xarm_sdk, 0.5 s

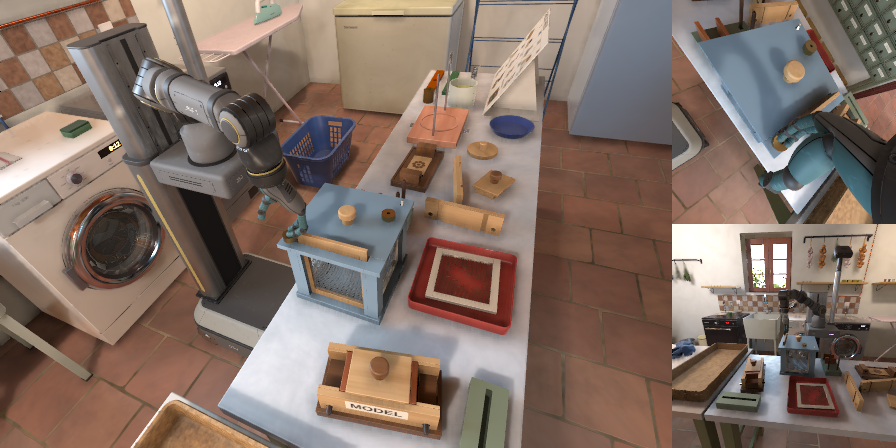R 483 -281 218, -51 -10 -86, 84 17 -52, 47, tips 13 8 105, 19 66 105, 5 68 105. Base. Camera 831 -668 659, -37 64 -67, 90 42 -10
arm.set_servo_cartesian([483.4, -280.6, 218.5, -149.0, 0.0, 101.2])
arm.set_gripper_position(495)
arm.move_thumb(12.6, 7.8, 104.6)
arm.move_index(19.5, 66.3, 105.1)
arm.move_middle(5.5, 68.5, 104.6)
base.move(0.0, 0.0, 0.0)

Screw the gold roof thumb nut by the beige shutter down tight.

arm.set_servo_cartesian([487.1, -261.9, 220.8, -148.2, -0.1, 46.2])
arm.set_gripper_position(574)
arm.move_thumb(12.4, 8.3, 104.6)
arm.move_index(20.3, 75.8, 105.0)
arm.move_middle(5.1, 74.6, 105.7)
